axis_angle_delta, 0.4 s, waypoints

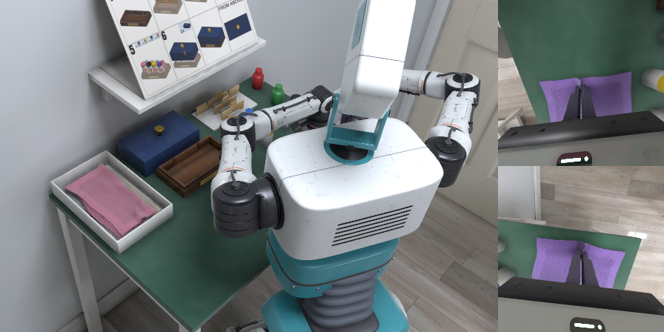R 515 -318 16, 0 0 -100, -90 -44 0, 4. L 430 -151 17, 0 0 -100, 90 44 0, 4. Base. Camera -600 527 1194, 65 -30 -70, -35 -93 8

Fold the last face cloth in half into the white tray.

right position: -0.1 -0.1 3.6; rotation: -0.75 0.54 -0.38 0.2; gripper: 0.0
left position: 0.2 0.0 3.7; rotation: 0.93 -0.11 0.35 0.2; gripper: 0.0
